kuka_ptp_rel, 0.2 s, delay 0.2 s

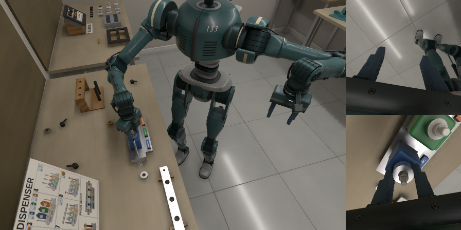R joints 57 22 -59 85 58 -102 139, 501 -111 953, 0 0 -100, -100 -3 0, 32. L joints 122 105 -104 132 -84 108 -150, 258 409 1109, 0 -1 -100, 0 -100 1, 60. Torso joints 484. Base. Camera 883 329 1687, -57 -35 -74, -50 87 -2

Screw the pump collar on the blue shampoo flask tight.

R: PTP_REL {A1 -0.42, A2 -0.37, A3 0.66, A4 -0.02, A5 -0.68, A6 -0.40, A7 4.15}
R: GRIP(25.4)
L: PTP_REL {A1 -0.02, A2 0.08, A3 -0.01, A4 -0.07, A5 -0.05, A6 -0.01, A7 -0.15}
